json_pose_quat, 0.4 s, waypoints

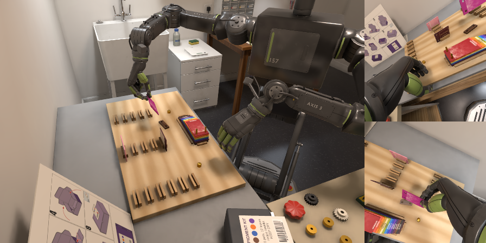R 387 -455 139, -13 50 -85, 65 -60 -46, 0, tips 15 40 124, 23 54 125, 6 53 125, -10 43 56, -22 42 51. L 430 -89 88, -9 -11 -99, -80 61 0, 35, tips 15 -22 125, 21 -71 125, 4 -72 126, -12 -73 122, -27 -75 109. Base. Camera 1046 66 618, -71 -39 -59, -48 88 0
{"right": {"position": [0.387, -0.455, 0.139], "rotation": [0.269, -0.895, -0.356, -0.033], "gripper": 0.000, "thumb": [0.015, 0.040, 0.124], "index": [0.023, 0.054, 0.125], "middle": [0.006, 0.053, 0.125], "ring": [-0.010, 0.043, 0.056], "little": [-0.022, 0.042, 0.051]}, "left": {"position": [0.430, -0.089, 0.088], "rotation": [0.066, 0.443, -0.894, 0.030], "gripper": 0.035, "thumb": [0.015, -0.022, 0.125], "index": [0.021, -0.071, 0.125], "middle": [0.004, -0.072, 0.126], "ring": [-0.012, -0.073, 0.122], "little": [-0.027, -0.075, 0.109]}, "base": [0.000, 0.000, 0.000]}

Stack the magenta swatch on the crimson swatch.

{"right": {"position": [0.388, -0.372, 0.136], "rotation": [0.440, -0.847, -0.290, 0.072], "thumb": [0.016, 0.055, 0.119], "index": [0.022, 0.048, 0.123], "middle": [0.006, 0.046, 0.121], "ring": [-0.010, 0.044, 0.055]}, "left": {"thumb": [0.015, -0.021, 0.125], "index": [0.021, -0.072, 0.126]}}
